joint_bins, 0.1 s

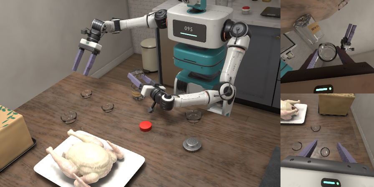R joints 68 65 -49 103 -119 77 35, 605 -387 173, 67 -3 -74, -5 -100 -1, 88. L joints 43 8 -38 68 -56 75 72, 453 -122 141, -30 -95 10, 87 -23 44, 79. Torso joints 388. Base. Camera 1397 788 892, -61 -58 -55, -64 76 -10

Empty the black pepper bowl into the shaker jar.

128 128 128 128 128 128 128 175 132 131 124 135 122 125 134 147 128 128 128 128
